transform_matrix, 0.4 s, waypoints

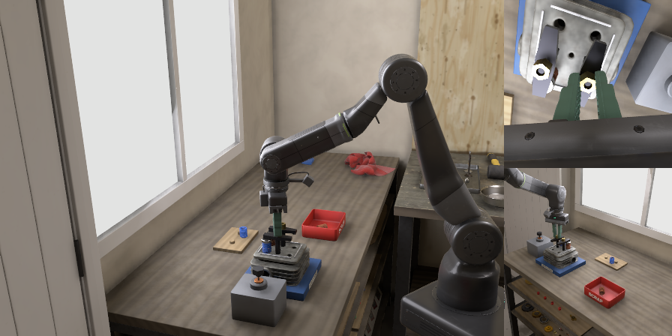R 439 323 163, 0 0 -100, -85 53 0, 15. Base. Camera -633 1105 785, 79 -52 -31, -56 -83 -4
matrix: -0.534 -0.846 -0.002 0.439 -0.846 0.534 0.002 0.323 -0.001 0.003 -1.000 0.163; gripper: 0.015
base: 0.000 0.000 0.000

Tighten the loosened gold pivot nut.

matrix: -0.548 -0.836 -0.003 0.439 -0.836 0.548 0.001 0.323 0.001 0.003 -1.000 0.163; gripper: 0.026
